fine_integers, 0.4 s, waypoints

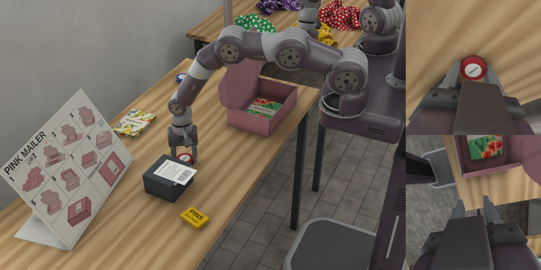R 341 -255 148, 1 26 -97, 100 -4 0, 45. L 530 310 16, 0 1 -100, -84 -54 -1, 57. Base. Camera -195 1378 1076, 42 -68 -60, -87 -49 -5
34135,-25515,14750,-21286,-20389,-2854,4537,53015,30995,1612,-27486,15027,90,5654,0,0,0

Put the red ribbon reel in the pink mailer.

34145,-25511,14748,-21287,-20389,-2850,4537,52997,31062,2708,-27490,15030,94,5421,4,6,1
